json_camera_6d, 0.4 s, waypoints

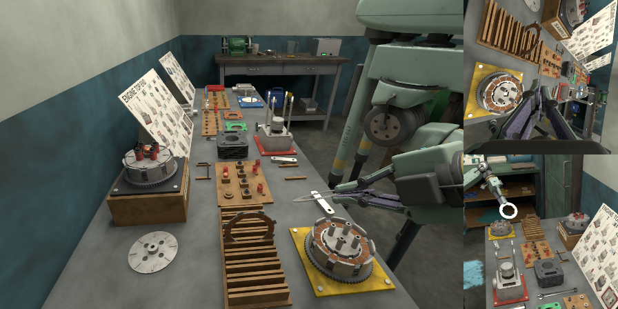R 191 62 365, -41 24 88, -23 -96 16, 1. Base. Camera 431, 1 -86 -51
{"arm": {"position": [0.191, 0.062, 0.365], "rotation": [-0.881, 0.140, -0.452, -0.232, -0.960, 0.155], "gripper": 0.001}, "base": [0.000, 0.000, 0.000]}

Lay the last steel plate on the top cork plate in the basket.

{"arm": {"position": [0.252, 0.113, 0.367], "rotation": [-0.791, 0.290, -0.539, -0.162, -0.948, -0.272], "gripper": 0.000}, "base": [0.000, 0.000, 0.000]}
